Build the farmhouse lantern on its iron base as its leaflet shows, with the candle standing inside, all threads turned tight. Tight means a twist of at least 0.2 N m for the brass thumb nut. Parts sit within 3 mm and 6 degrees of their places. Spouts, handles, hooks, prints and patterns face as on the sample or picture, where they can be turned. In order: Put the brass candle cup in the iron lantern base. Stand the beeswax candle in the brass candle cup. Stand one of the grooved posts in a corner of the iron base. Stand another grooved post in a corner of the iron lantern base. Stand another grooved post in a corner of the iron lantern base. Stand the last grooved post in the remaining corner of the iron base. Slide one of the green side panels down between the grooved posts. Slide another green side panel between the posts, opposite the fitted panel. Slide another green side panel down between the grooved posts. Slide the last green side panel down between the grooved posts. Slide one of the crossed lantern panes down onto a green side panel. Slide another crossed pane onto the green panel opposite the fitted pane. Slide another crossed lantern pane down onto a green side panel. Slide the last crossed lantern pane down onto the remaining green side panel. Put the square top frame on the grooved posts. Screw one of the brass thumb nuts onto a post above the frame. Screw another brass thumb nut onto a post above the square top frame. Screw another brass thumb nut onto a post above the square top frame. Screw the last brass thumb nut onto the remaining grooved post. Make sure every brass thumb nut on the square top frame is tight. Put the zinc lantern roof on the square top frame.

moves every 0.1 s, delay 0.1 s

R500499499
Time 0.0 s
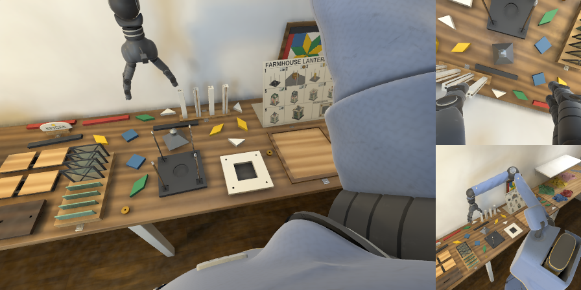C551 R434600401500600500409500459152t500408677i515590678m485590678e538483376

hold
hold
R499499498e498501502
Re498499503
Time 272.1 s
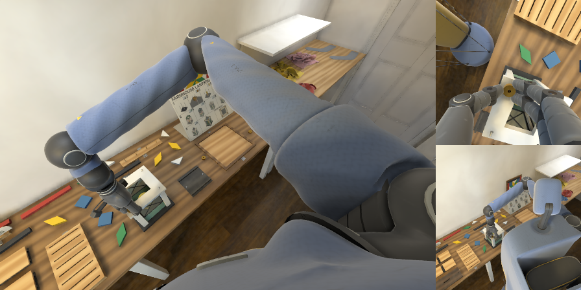C551 R415673309500600500407500538015t500479677i515517678m485516678e489557380

R499500499500455500500t500496500i500507500m500507500
R500499500500453500500t500496500i500505500m500507500e499487501
R500499500500453500500t500496499m500504500
R499499500500453500500t500499500e499485500
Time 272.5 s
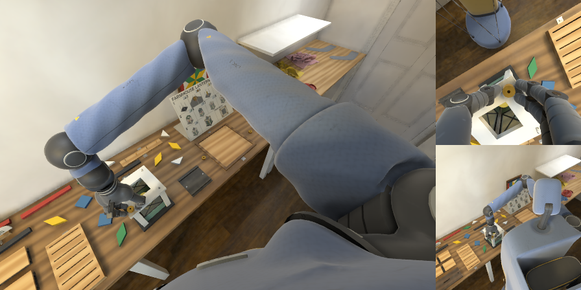C551 R415673309500600500404500471027t500474677i515523678m485524678e488553379

R499499500500453500500t500501500
R498498499500453499500
R499499499500453499500e495485497
R499499499500453500500
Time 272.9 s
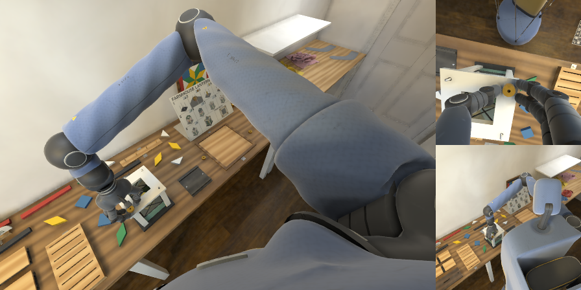C551 R415673310500600500447500415027t500474677i515524678m485524678e486547378

R499499499500453500500
R499499499500453500500e497487497
R498498499500453500500
R498499499499453499500e496484496
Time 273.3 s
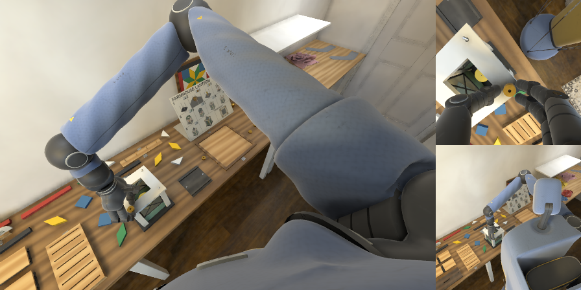C551 R414673310500600500516501401027t500475677i515524678m485524678e484540376

R498499499500453499500
R498499498500452500500
R499499497500451500500e495484495
R500499498500451500500
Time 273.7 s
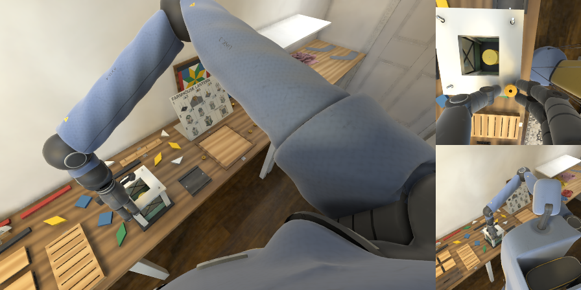C551 R414673310500600500578500437027t500475677i515524678m485524678e481532374

R499499498500451500500e494481493
R499499497499451500500
R500498498500451500500
R500499498500451500500
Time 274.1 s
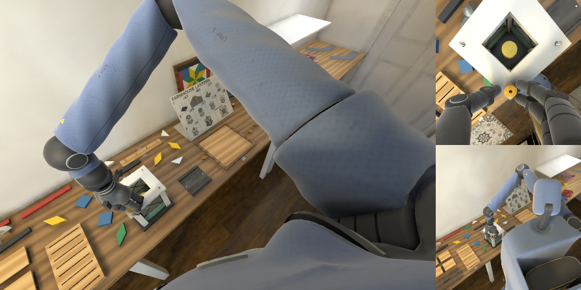C551 R414673309500600500600500507027t500475677i515524678m485524678e478524370

R500499498500451499500e491483490
R500499498500451499500
R500499498500451500500e493482490
R500499497499451500500
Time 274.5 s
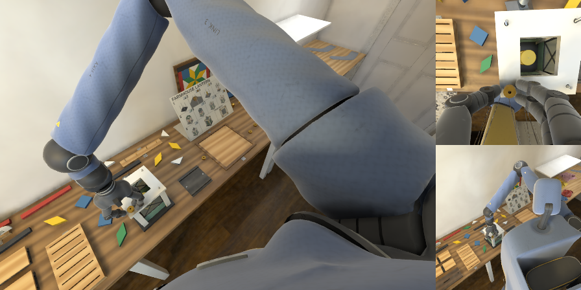C551 R414673309500600500568500573027t500475677i515524678m485524678e474517365

R501498499500451500500
R501499499500451500500e492483488
R501499499500451500500
R500499498500451500500
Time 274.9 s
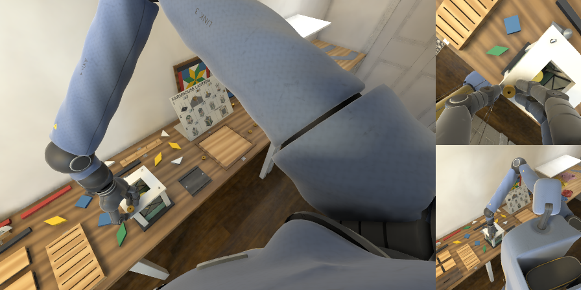C551 R414673309500600500499500600027t500475677i515524678m485524678e470509360

R501500500500451499500e491485486
R501501500500451499500
R500501500500464500500
R500500498499484500500
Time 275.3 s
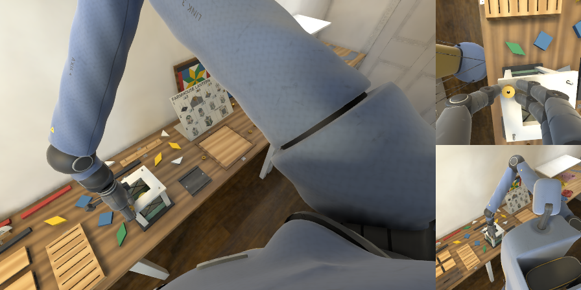C551 R415674309500600501433500574027t500475677i515524678m485524678e466502353

hold
R500500499500500500500
hold
Rt500501500
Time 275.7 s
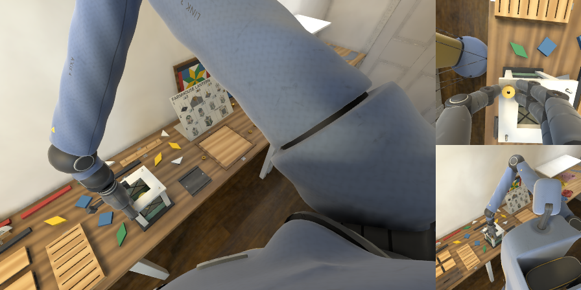C551 R415674309500600500427500569027t500475677i515524678m485524678e465501352

R500499498t500505500i500495500m500496500
R501498498500501500500e505506507
R501497498500502500500t500505500i500495500m500496500e508510512
R501498499500504500500t500499500i500496500m500495500e508512512
R500499499500512500500t500503499i500498500m500498500e507513511
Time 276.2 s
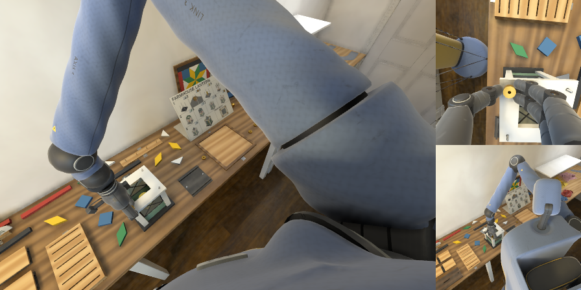C551 R415673309500600500429500570019t500479677i515519678m485521678e467503355

R499499498500523500500t500512495i500492497m500493497
R499499498500535500500t500521491i500487494m500486494
R499499498501543500500t500520491i500486494m500485494
R499499499501547500500t500519492i500486494m500484494
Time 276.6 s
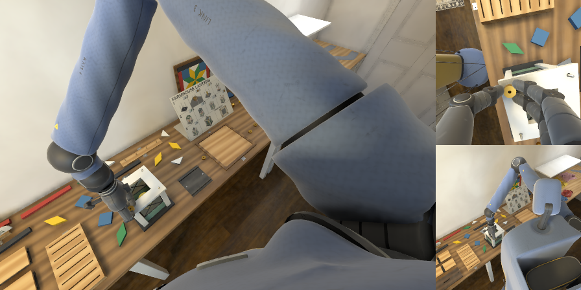C551 R415673309500600500456500590013t500482676i515516677m485519677e470508360

R499499498500549500500i500486495m500485495
R499499499500549500500e509517512
R499499499500548500500t500517493m500486495
R499499499500548500500i500487495
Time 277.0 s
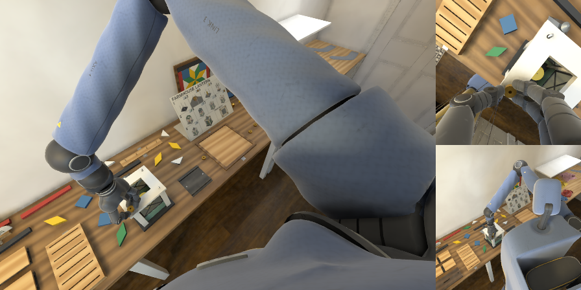C551 R415673309500600500527500596012t500482675i515516677m485518677e474516365

R499499499500549500500t500516493i500488495m500487495
R499499499501549500500t500515494m500488495e507516509
R499499499501548500500t500514494i500489496
R500499499500548500500m500489496
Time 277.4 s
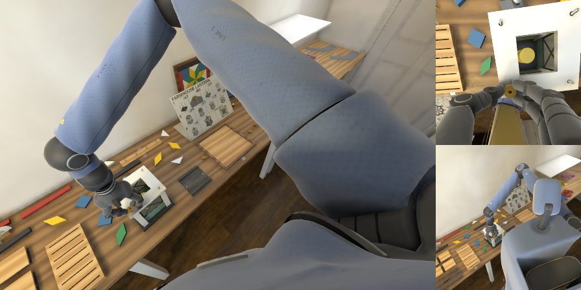C551 R414673309500600500585500553012t500482676i515516677m485518677e477523369

R500499499500549500500
R500499499500549500500e508516508
R500499499501548500500
R500499498501548500500
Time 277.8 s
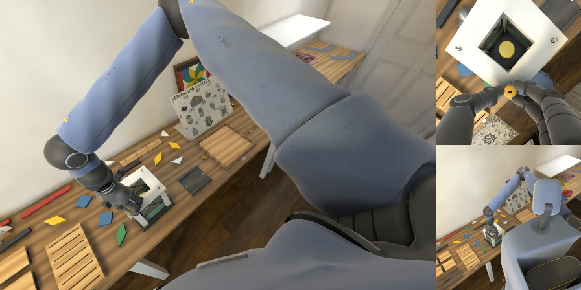C551 R414673309500600500598500481013t500482676i515516677m485518677e481531373

R500499498500549500500
R500499499500549500500e509517507
R500499498501546500500e503509503
R500499498501544500500e501503501
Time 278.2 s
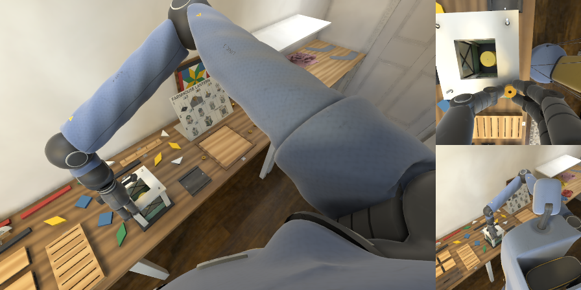C551 R414673310500600500567500426012t500482676i515516677m485517677e484539376

R500499498500544500500
R500498498500546500500
R500499498500547500500e506514504
R500499497501547500500
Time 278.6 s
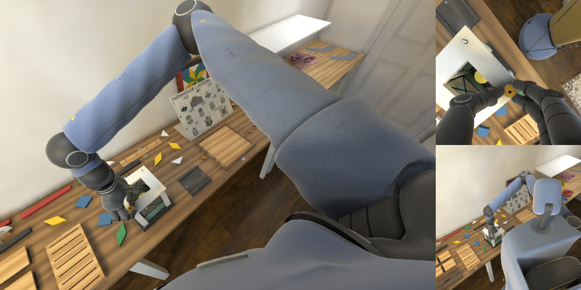C551 R415673310500600500504500400012t500482676i515516677m485517677e486543377

R500499497501547500500
R500499497501547500500
R500499497500547500500e506513504
R500499497500547501500
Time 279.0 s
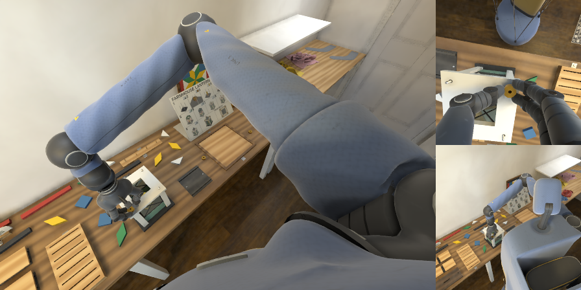C551 R415674310500600500431500428012t500482676i515516677m485517677e487550378

R500499497501547500500
R500499497501546500500t500513495i500490496m500490497
R499499497500546500500e505513502
R499499497500547500500
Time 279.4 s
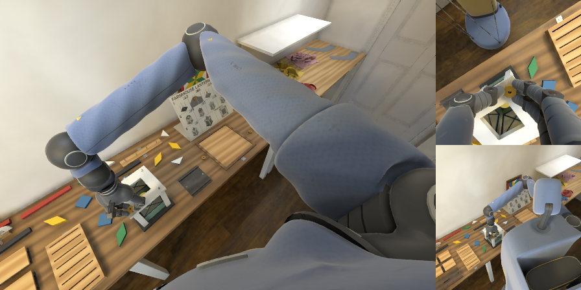C551 R415673309500600500400500491012t500482676i515516677m485517677e489556379

R499499497501546500500
R500499498501532500500e501507500
R500499498500513500500
Rt500512495i500491496m500491496
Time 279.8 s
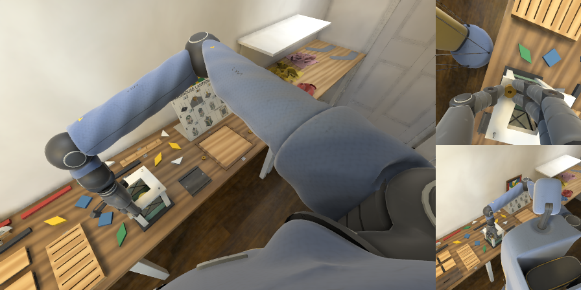C551 R415674309500600500412500548012t500482676i515516677m485518678e490560379

R500499498500500500500
Rt500511496
Ri500491497m500491497
R499498499500499500500t500505499i500496499m500496499e500496500
R499498499500497500500t500499500i500501500m500500501e499490500
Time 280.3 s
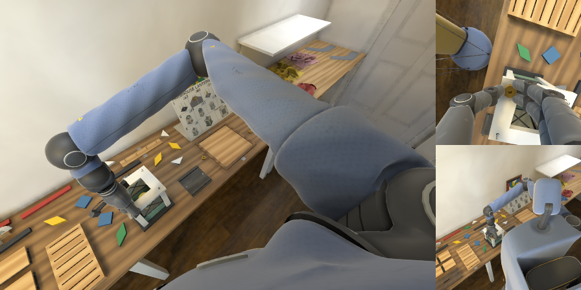C551 R415674309500600500415500553013t500482676i515516677m485518677e490560379

R499498500500487500500t500498500i500502500m500502500e497487499
R499498500500475500500t500498500i500503500m500503500
R499499500500465500500t500497499i500503499m500504499
R500499500500458499500i500503500
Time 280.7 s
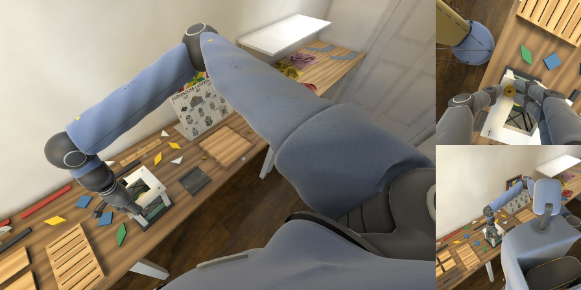C551 R415673309500600500408500540017t500479677i515519678m485519678e489555379

R500499500500454499500i500502500e497486499
R499499500500453500500t500499500i500502500m500501500
R499499500500453500500t500498501i500502501m500501501e498484499
R499499499500453500500m500501501
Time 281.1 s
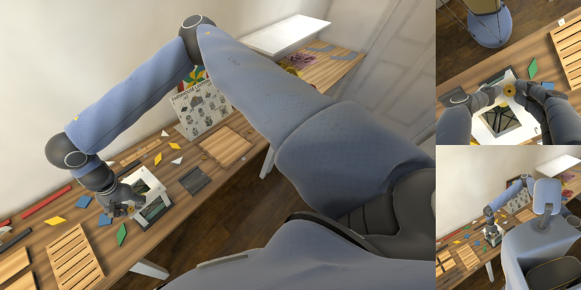C551 R415673310500600500403500477023t500477676i515521677m485523677e487549378

R499499499500453500500
R499499499499453499500i500501500e498488498
R499499499500453499500
R498499499500453500500e495485496
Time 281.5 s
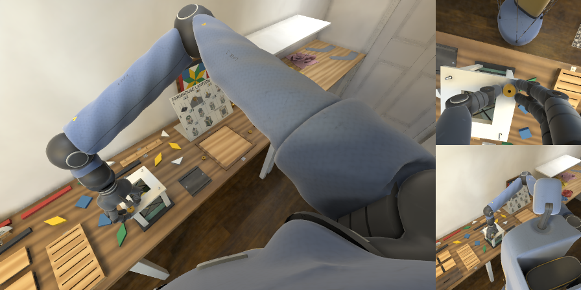C551 R415673310500600500450500414026t500475677i515523678m485524678e485543377

R498498499500453500500
R498499499500453500500e495484496
R499499498500452500500
R499498498500451500500
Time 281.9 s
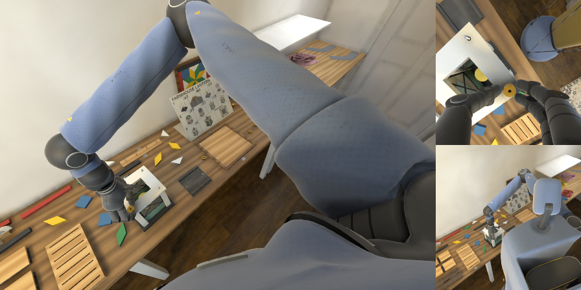C551 R415674310500600500519500402026t500475677i515524678m485524678e483536375

R499499498500451500500e495484494
R499499499500451500500
R499499498500451499500e493484493
R498499497500451499500
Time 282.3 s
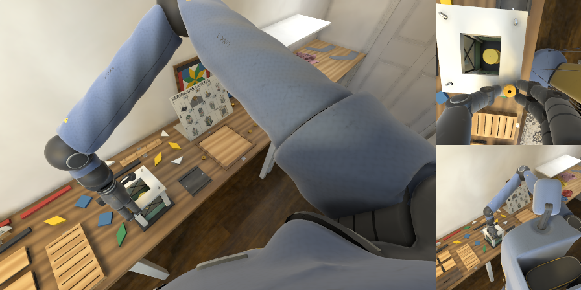C551 R414673310500600500581501441026t500475677i515524678m485524678e480528372

R499499498500451500500e493481491
R499499498499451500500
R500498498499451500500
R500499498500451500500
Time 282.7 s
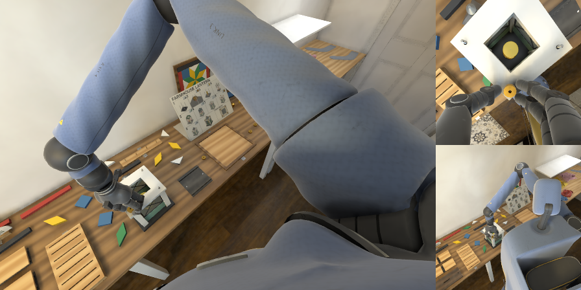C551 R414673309500600500600500503026t500475677i515524678m485524678e476520368

R501499499500451500500e491481488
R500499497500451500500
R500498498500451500500
R501499498500451499500
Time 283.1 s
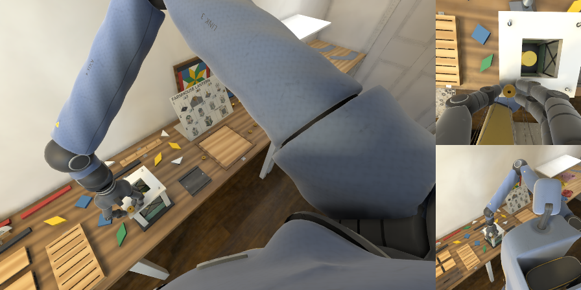C551 R414673309500600500564500577026t500475677i515524678m485524678e472512362

R501499499500450499500e492484488
R501499499500450500500
R501499499500451500500e492483486
R500499499499451500500
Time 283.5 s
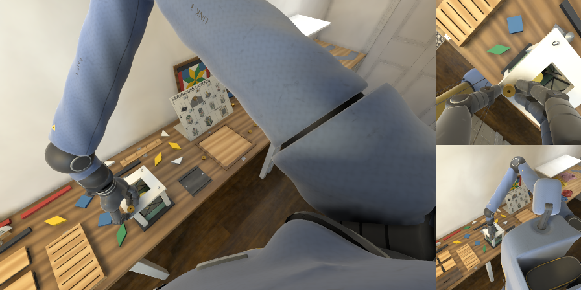C551 R415673309500600501493499600026t500475677i515524678m485524678e468505357

R500498500499451500500
R501499499500461500500
R500499499500480500500
Re497498496
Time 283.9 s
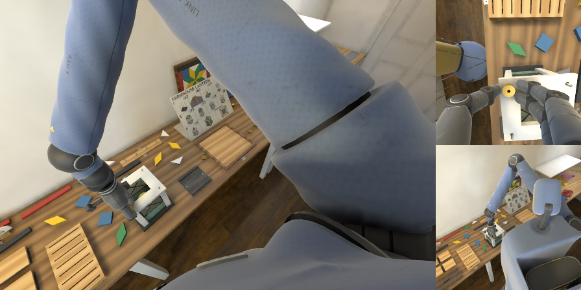C551 R415673309500600500431500572026t500475677i515524678m485524678e465498351

hold
hold
R501499498t500505500i500495500m500495500e504507507
R501500497500502500500e506511511
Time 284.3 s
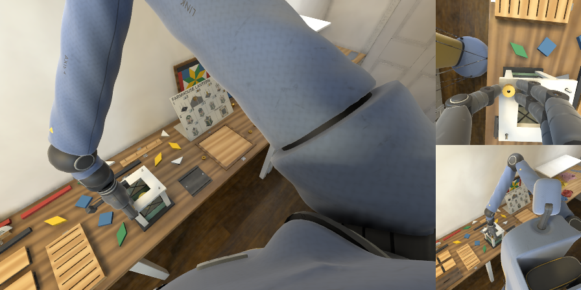C551 R415673309500600500428500569026t500475677i515524678m485524678e464497349

R501500498500503500500t500505500i500495500m500495500e507513513
R501499499501505500500t500501500i500499500m500499500e508514514
R500499498501516500500t500508497i500494498m500494498
R499500498500528500500t500512495i500492497m500491497e503508506
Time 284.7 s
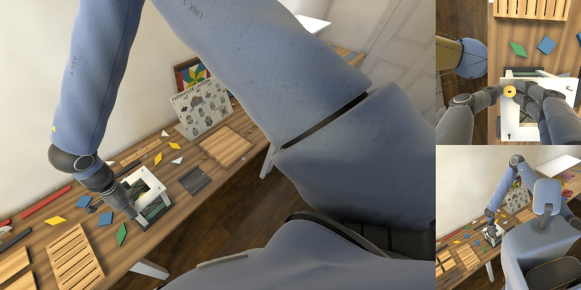C551 R415673309500600500431500572017t500479677i515519678m485519678e467502354

R498499498500539500500t500509496i500493497m500493497e503506505
R498499498500545500500t500510496i500493497m500493497
R498499499500548500500t500511495i500493497m500492496
R499499499500549500500t500513495i500492497m500490496e509517514
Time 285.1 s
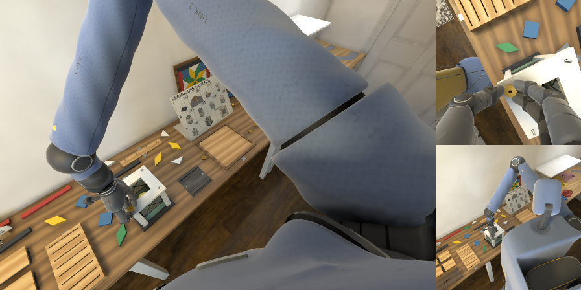C551 R415673309500600500479500598013t500482676i515517677m485518677e469506358

R499498499501549500500t500516493i500489496m500487495
R499498499501548500500t500519491i500487495m500486494
R499499499500548500500
R499498500500549500500i500486495m500485495e510516512
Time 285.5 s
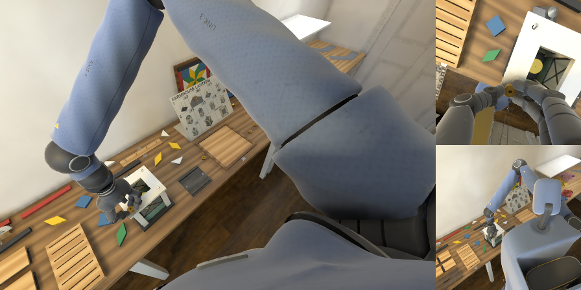C551 R415673309500600500551500586012t500482675i515517677m485517677e473514363

R499498500501549500500t500519492
R500498499501548500500
R500498500501548500500
R500499500500548500500t500518492i500488495m500486494e509518510
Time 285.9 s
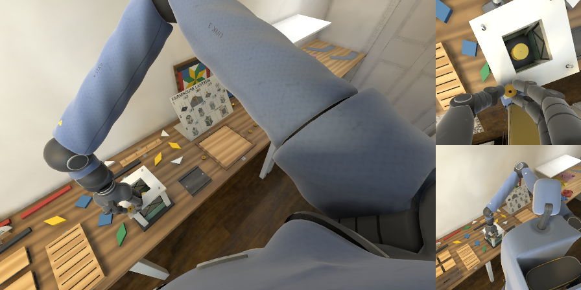C551 R414673309500600500596500529012t500482676i515516677m485517677e476521368

R500499499500549501500t500517493i500489496m500487495
R500499499501549500500t500515493i500490496m500488495
R501498499501548500500t500515494m500489496e508517508
R501499499500548500500i500491497
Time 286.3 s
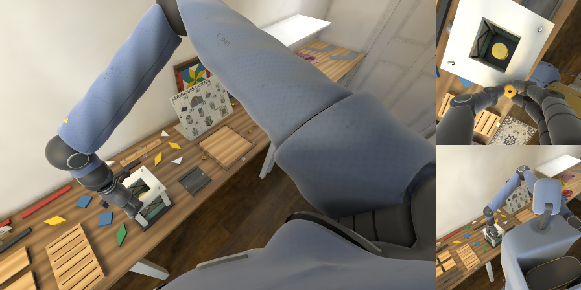C551 R414673310500600500590500457012t500482676i515516677m485517677e480529372

R501499499500549500500t500514494e508516507
R501498499501549500500m500490496
R501499498501548500500
R501499498500548500500e507517505
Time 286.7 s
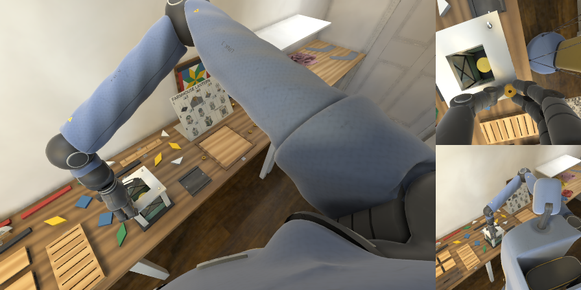C551 R415674310500600500537500407012t500482676i515516677m485517677e483537375

R501499498500549500500i500492497
R501499498500548500500
R501499497501547500500e505514504
R501499497501547500500
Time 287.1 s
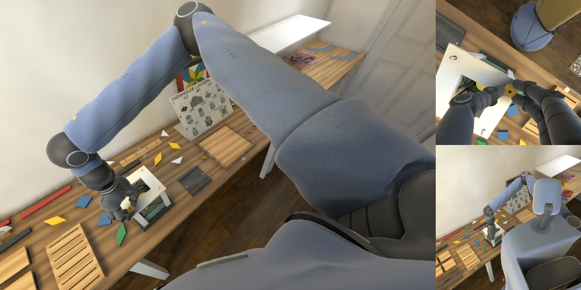C551 R415673310500600500474500404012t500482676i515516677m485517677e486544378

R500499497500547500500
R500498497500546500500e506514504
R500499497501546500500
R500499497501547500500
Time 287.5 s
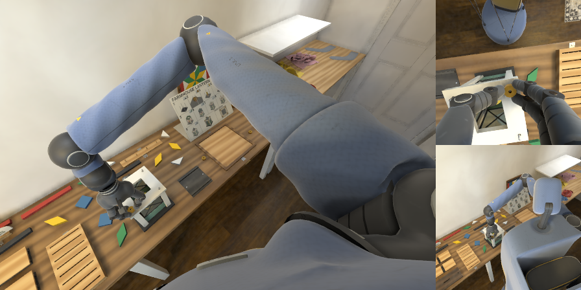C551 R416674310500600500417500445012t500482676i515516677m485517677e488551379

R500498497500547500500e505514502
R500499497500546500500
R499499497500546500500i500490496m500489496
R499498497500538500500e503510501
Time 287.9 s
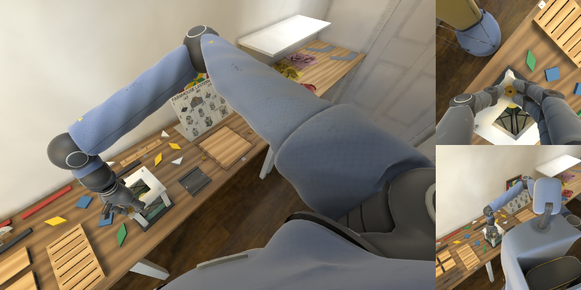C551 R416675309500600500402500521012t500482676i515517677m485517677e490557379

R500498498501519500500
R500498498501505500500
Rt500513495i500491497m500490496
Rt500514494i500490496m500488496
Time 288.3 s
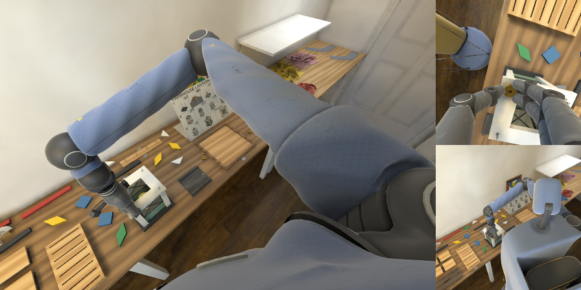C551 R416674309500600500416500553012t500482676i515517677m485517677e490559379

R499498498500499500500t500508497i500494498m500493498
R498498499500497500500t500501500i500499500m500499500e497490499
R498498499500491500500t500499500i500501500m500501500e497486499
R499498499500479500500t500498500i500503500m500503500
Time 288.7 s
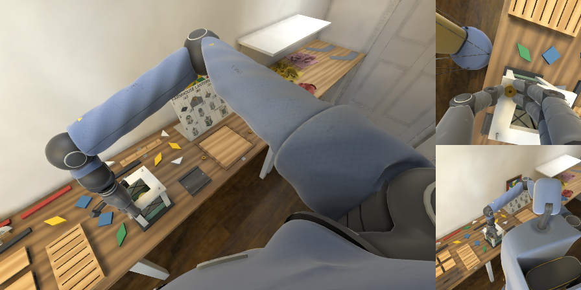C551 R415673309500600500414500552014t500481676i515517677m485518678e489557379

R499499499500467499500t500497500i500504500m500504500
R500499500500459499500t500498499e498488500
R499498500500455500500t500498499m500503500
R500499500499453500500m500501500e499484499
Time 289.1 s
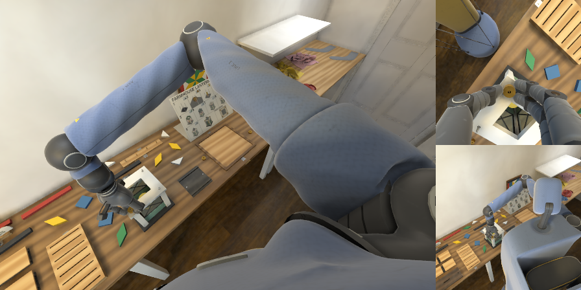C551 R415673309500600500400500509021t500478676i515521678m485522678e488552379

R500499500500453500500
R499499500500453500500t500499500i500501500
R499499499500453499500t500499501i500502500m500501500
R498499499500453499500t500498501e497485498
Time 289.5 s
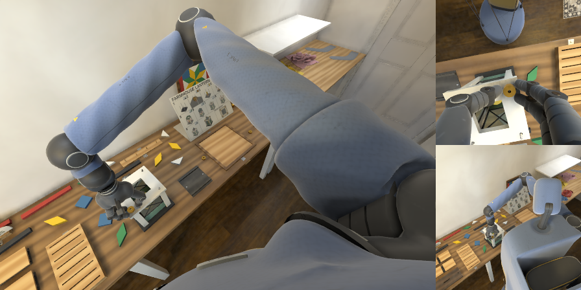C551 R415674310500600500419500441023t500477675i515522678m485523678e486545378

R498499499500453500500
R499498499500453500500e497485497
R499498499500453500500
R499500499500453499500e495485496
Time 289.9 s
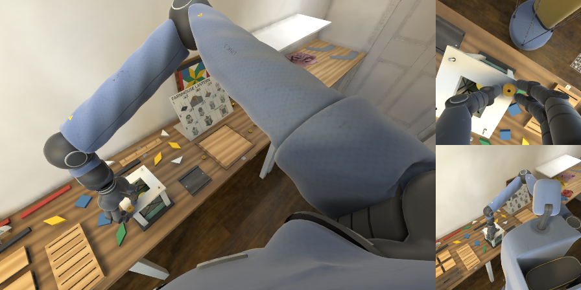C551 R415672310500600500478500402026t500475676i515523678m485524678e484538376

R498500498500452499500
R498499499500452500500e494483494
R498499498499451500500
R499498498500451500500
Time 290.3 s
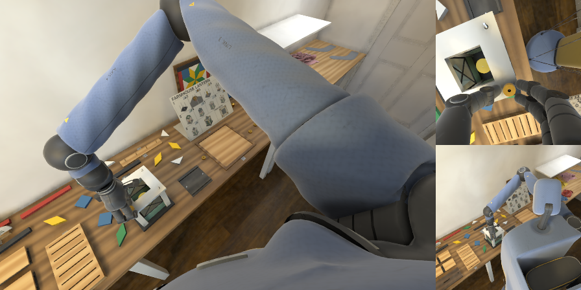C551 R414673310500600500549500413026t500475676i515523678m485524678e481531373

R499499498500451500500e493482492
R499499498500451500500
R499498498500451500500
R500499498500451500500e494483492
